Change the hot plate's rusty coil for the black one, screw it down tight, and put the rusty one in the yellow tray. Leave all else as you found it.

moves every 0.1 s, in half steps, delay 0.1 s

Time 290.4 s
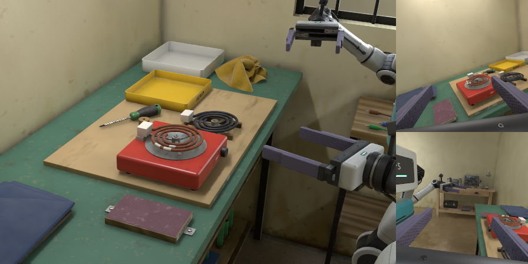C527 R587615606472507404405509529128e670648658 L547621475424507565565508576128e657655457

hold
R500494500 L500494500
R500484500e500484500 L500482500e500484500
R500474500e501470499 L500474500e501470501
R500474500e501470499 L500476500e501470504
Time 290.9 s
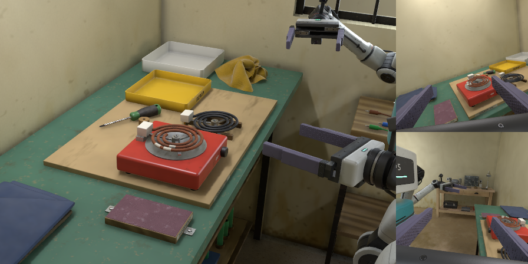C527 R587611606472507404405508529128e670645658 L547616475424507565565508576128e657652457

R500486500 L500488500
L500496500
hold
hold
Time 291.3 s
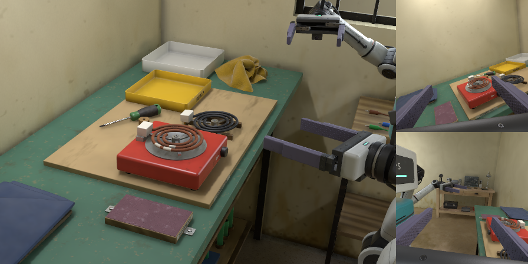C527 R587610606472507404405509529128e670643658 L547616475424507565565508576128e657650457

hold
R500500500
B505500506
B514500520
B526501536
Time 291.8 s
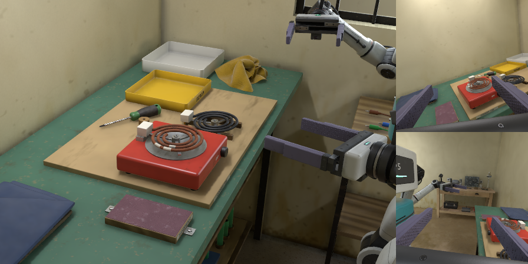C527 R584610605474507404404508526128e665643659 L547615473422507563563508577128e657650458

R494502500 L497502500 B536502549
R496502498 B544502560
B548503567
R499500499 L499500499 B550503569
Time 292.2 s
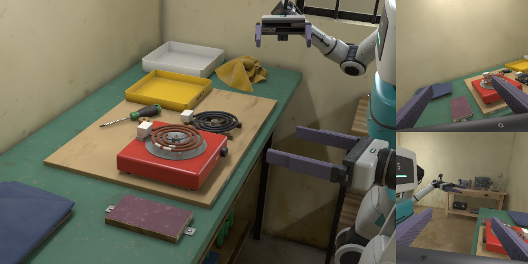C527 R557610595491507401401508509128e628643663 L543615460413507548549508587128e655650464

B549503567
B545503562
B538502553
B528501540
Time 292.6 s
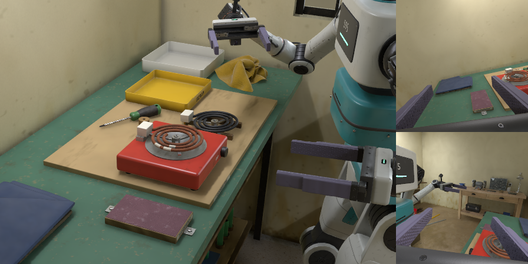C527 R530610580511507401401509490128e587643660 L542616444405507531531508595128e651650469

B517501524
R503498503 B506500509
R503498503 L501500501
hold
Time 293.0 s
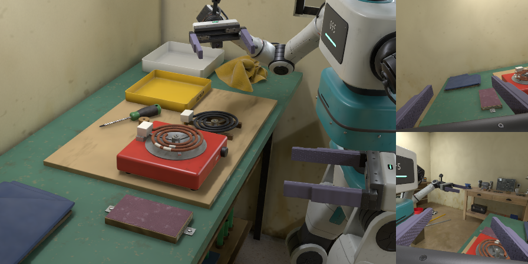C527 R525610576515507401401509486128e578643659 L543616441404507527527508596128e650650470

L499500501
hold
hold
hold
R489510505513504496486 L500500503505504490491
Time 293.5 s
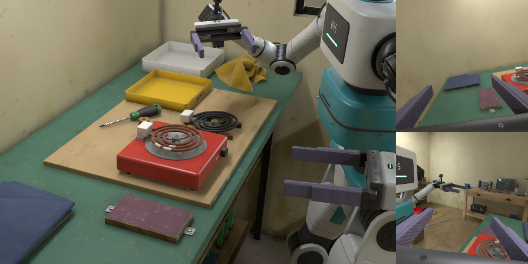C527 R525610576515507401401508486128e578643659 L543616441404507527527508596128e651650470

R474520508526508492473 L500500506509510478481
R460532513540512487500 L500498511517518465500
R451544518553516483460 L499498517521524455472
R443548524561520484500 L498498524523528451500
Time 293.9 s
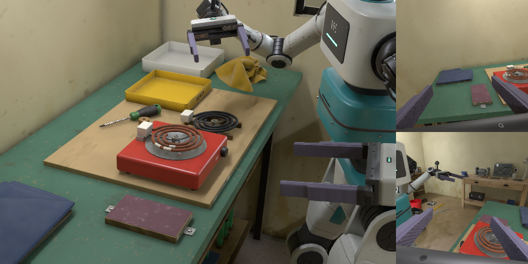C527 R517617579509534406402520498092e571633665 L543615444412526540539489591110e653638453

R438550528563522482482 L498498532524532453481
R437550532563522485500 L491498555524542461500
R434552535563524488486 L483500579523548475491
R427556536563526491500 L474504598517550498500
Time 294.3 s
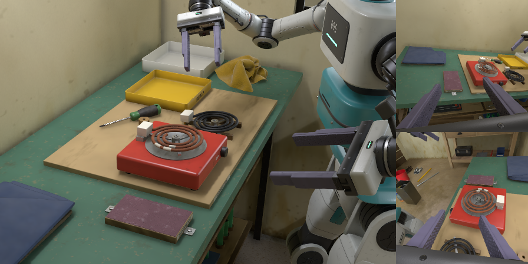C527 R503628586501573432407526526060e558618664 L541615455439538570557460572082e643624433

R419560540561526495495 L467508611509546519490
R407564544555530500500 L461510613502540534500
R397568545546532509500 L459510615497534547491
R394570542529534517500 L458508613493526554500
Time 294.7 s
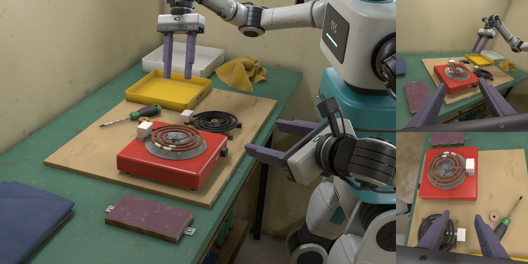C527 R483642595491594468416510554055e546609654 L533617480458525587584474548063e631626428

R391568536512536524500 L457508612490522559492
R393568529492538529500e516542499 L455506610485518560500
R400562522476536530500e528556507 L454502609481514562500
R422548519474530527500 L454498609480510563500
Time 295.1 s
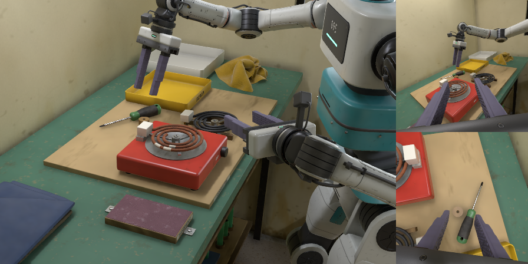C527 R463654602469591473432498573055e548616653 L524619501463518591593511536055e618631429

R446530512478522521500 L450494607475504561500
R473514503487510512500 L447486607473498559500
R492506500 L446476603470494553500
L449466592469488543500e399488509
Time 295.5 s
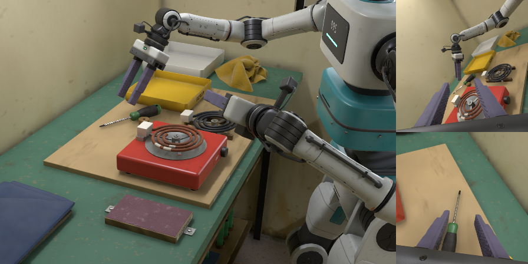C527 R453660604455583468442500581055e551620654 L514618525458519589579555526055e600632430

L455456581471484533500e393498529
L457444571471478522500e372508557
L454430562471468508500
L459426547477466499500
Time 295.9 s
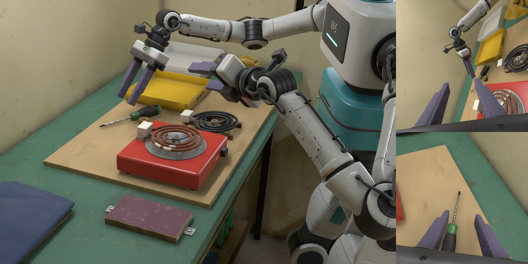C527 R453660604455583467442500581055e551621654 L504609541443529576564574520055e572631441

L471440530485472495500
L485464517493482496500
hold
hold
